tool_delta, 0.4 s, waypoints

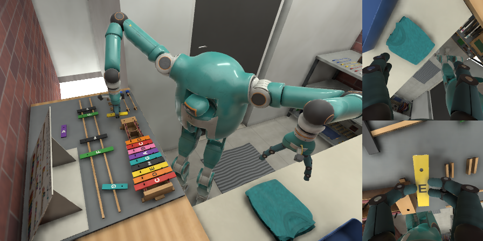R -292 757 908, -1 100 -1, -27 1 96, 19, tips 0 -19 130, 12 17 131, -12 17 131. L 400 566 456, 0 100 0, -89 0 46, 126, tips 0 75 145, 12 -74 147, -12 -74 147. Base. Camera 1646, 5 65 76, 100 -8 0

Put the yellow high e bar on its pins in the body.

R481458455499500490485t500509496i500493497m500493497 L500499500500500500500 B500500500
